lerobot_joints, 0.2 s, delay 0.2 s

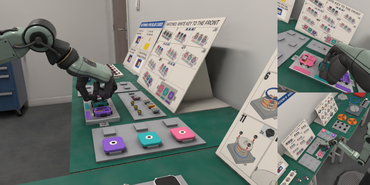R joints -16 -7 113 15 -66 0, 498 207 824, -3 25 -97, 94 33 6, 2, tips 22 41 129, 24 69 131, 8 54 76, -13 52 68. Torso joints 672. Camera 709 -461 1050, -12 95 -28, 99 12 -3
{"j1.pos": -16.0, "j2.pos": -6.7, "j3.pos": 112.6, "j4.pos": 14.9, "j5.pos": -66.0, "j6.pos": -0.1, "grip.pos": 2, "thumb_x.pos": 22.2, "thumb_y.pos": 40.6, "thumb_z.pos": 128.9, "index_x.pos": 24.3, "index_y.pos": 69.3, "index_z.pos": 130.9, "middle_x.pos": 8.3, "middle_y.pos": 53.9, "middle_z.pos": 76.1, "ring_x.pos": -13.4, "ring_y.pos": 51.6, "ring_z.pos": 67.8, "t1.pos": 671.6}

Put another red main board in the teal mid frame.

{"j1.pos": -17.8, "j2.pos": -6.0, "j3.pos": 113.2, "j4.pos": 10.2, "j5.pos": -69.1, "j6.pos": 1.3, "grip.pos": 0, "thumb_x.pos": 23.0, "thumb_y.pos": 46.9, "thumb_z.pos": 126.1, "index_x.pos": 25.1, "index_y.pos": 63.9, "index_z.pos": 128.4, "middle_x.pos": 8.3, "middle_y.pos": 53.4, "middle_z.pos": 76.8, "ring_x.pos": -13.3, "ring_y.pos": 50.8, "ring_z.pos": 68.2, "t1.pos": 671.6}
